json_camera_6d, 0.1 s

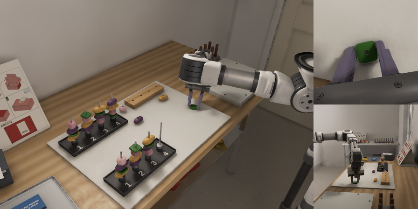R 173 2 1374, -17 97 19, -95 -21 22, 34. Base. Camera 1643, 5 -81 -58
{"arm": {"position": [0.173, 0.002, 1.374], "rotation": [-0.251, 0.146, -0.957, -0.953, -0.212, 0.218], "gripper": 0.034}, "base": [0.000, 0.000, 0.000]}

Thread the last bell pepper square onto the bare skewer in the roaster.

{"arm": {"position": [0.173, 0.001, 1.372], "rotation": [-0.252, 0.146, -0.957, -0.952, -0.213, 0.219], "gripper": 0.031}, "base": [0.000, 0.000, 0.000]}
